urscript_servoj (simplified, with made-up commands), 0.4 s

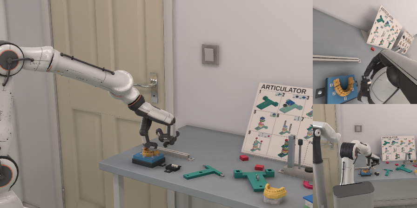R joints 31 3 111 -36 36 28, 549 -329 67, -1 -5 -100, 65 -76 3, 8, tips 24 46 154, 25 87 157, 9 62 105, -14 57 94, -30 56 85. Torso joints 368. Base. Camera -1021 -1175 692, 85 47 -25, 47 -88 -2
servoj([0.5335, 0.0593, 1.9392, -0.6266, 0.6338, 0.4819])
rq_move(240)
set_thumb([0.024, 0.046, 0.154])
set_index([0.025, 0.087, 0.157])
set_middle([0.009, 0.062, 0.105])
set_ring([-0.014, 0.057, 0.094])
set_little([-0.030, 0.056, 0.085])
set_torso([0.368])
set_base([0.000, 0.000, 0.0000])

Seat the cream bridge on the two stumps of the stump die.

servoj([0.6836, 0.0845, 1.9022, -0.0696, 0.5705, -0.2912])
rq_move(241)
set_index([0.026, 0.087, 0.157])
set_middle([0.009, 0.062, 0.104])
set_ring([-0.014, 0.057, 0.093])
set_little([-0.030, 0.056, 0.084])
